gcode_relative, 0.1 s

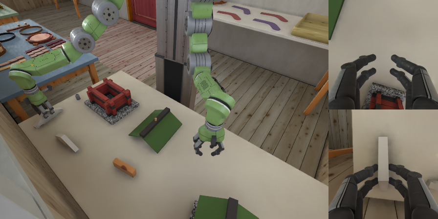R 555 -441 45, 0 0 -100, -2 100 0, 19, tips 19 -17 147, 18 18 147, -18 18 147, -18 -18 147. L 364 397 111, 0 0 -100, -49 87 0, 33, tips 19 25 146, 18 -24 147, -18 -25 147, -18 25 146. Base. Camera 820 469 756, -61 -37 -70, -52 85 0

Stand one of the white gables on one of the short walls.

T1 G91 G1 X-0.3 Y0.2 Z4.1 A0.0 B0.0 C0.0 S4.2
T1 M100 (thumb) 1.0 3.7 -0.8
T1 M100 (index) 0.0 -0.4 -1.7
T1 M100 (middle) 0.0 -0.5 -1.7
T1 M100 (ring) 0.0 0.6 -1.8
T2 G91 G1 X0.0 Y0.0 Z0.0 A0.0 B0.0 C0.0 S32.9
